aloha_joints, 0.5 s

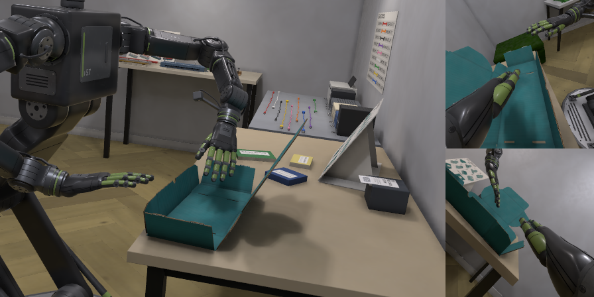R joints -12 77 -59 127 -86 -54 124, 315 -251 822, 68 14 -72, 66 31 68, 30, tips 56 104 74, 27 143 97, 4 154 101, -18 145 97, -40 123 85. L joints 86 37 -108 97 110 -40 -19, 424 48 863, -26 -4 -97, -34 94 5, 30, tips 56 -104 74, 27 -144 97, 4 -153 102, -18 -145 97, -40 -122 85. Torso joints 418. Base. Camera 801 -1266 1293, -24 94 -26, 96 27 11
[1.504, 0.643, -1.880, 1.697, 1.924, -0.701, -0.323, 0.31, 0.056, -0.104, 0.074, 0.027, -0.144, 0.097, 0.004, -0.153, 0.102, -0.018, -0.145, 0.097, -0.040, -0.122, 0.085, -0.214, 1.348, -1.038, 2.208, -1.493, -0.946, 2.160, 0.31, 0.056, 0.104, 0.074, 0.027, 0.143, 0.097, 0.004, 0.154, 0.101, -0.018, 0.145, 0.097, -0.040, 0.123, 0.085, 0.418, 0.000, 0.000, 0.000]

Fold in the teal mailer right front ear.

[1.520, 0.612, -1.836, 1.674, 1.911, -0.741, -0.629, 0.31, 0.055, -0.103, 0.075, 0.027, -0.143, 0.097, 0.005, -0.153, 0.103, -0.018, -0.145, 0.097, -0.040, -0.122, 0.085, -0.214, 1.343, -1.039, 2.210, -1.487, -0.947, 2.147, 0.31, 0.056, 0.104, 0.074, 0.027, 0.143, 0.097, 0.004, 0.154, 0.101, -0.018, 0.145, 0.097, -0.040, 0.123, 0.085, 0.418, 0.000, 0.000, 0.000]
